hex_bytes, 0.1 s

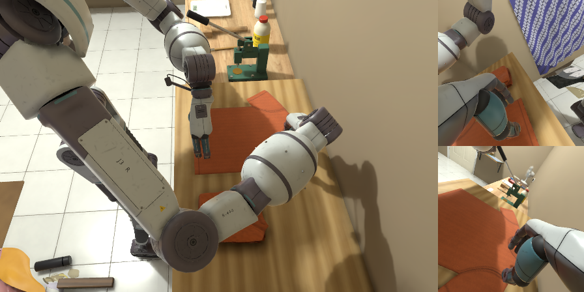R 240 853 654, 0 100 0, 0 0 100, 50, tips 21 22 153, 30 93 155, 6 93 155. L -62 848 649, 0 100 0, -14 0 99, 50, tips 22 -23 153, 30 -93 155, 6 -93 154. Base. Camera 922, 0 80 60, 100 0 0

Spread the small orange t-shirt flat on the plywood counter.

7FA80E8358057FE7B69518008008008008008008008008008267C98377FB80285B946800800800800800800800800800800800800
